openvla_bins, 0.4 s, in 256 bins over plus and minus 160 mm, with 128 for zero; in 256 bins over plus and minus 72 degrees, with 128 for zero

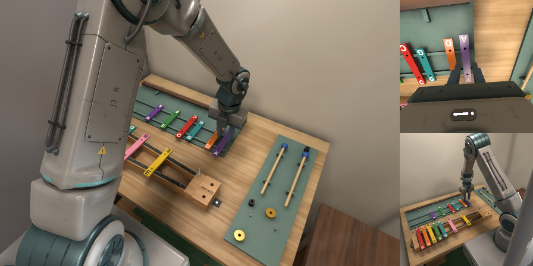R 84 7 760, -1 68 73, 87 37 -33, 28. Camera 1436, 1 -68 -73

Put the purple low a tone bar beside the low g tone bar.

127 137 137 128 128 128 65
